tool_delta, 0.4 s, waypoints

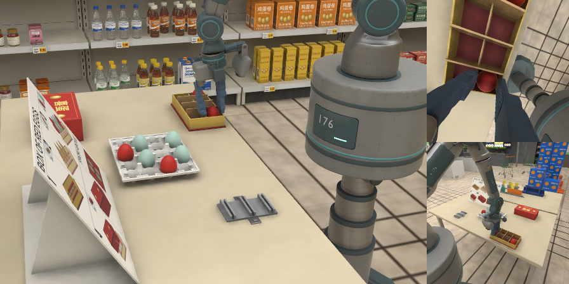R 32 623 1524, 13 99 4, 94 -14 31, 41. Base. Camera 673, 1 43 90, 100 -2 0

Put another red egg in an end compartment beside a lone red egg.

R494495466
